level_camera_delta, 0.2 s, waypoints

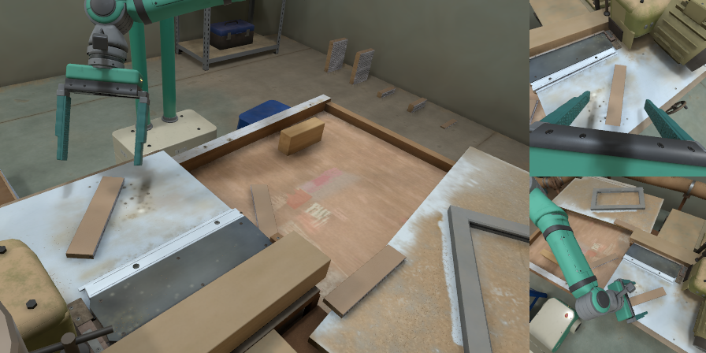R -260 465 627, 2 81 -59, -100 0 -3, 128. Camera 681, 7 60 79, 99 -12 0

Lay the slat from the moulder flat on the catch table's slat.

R500517487
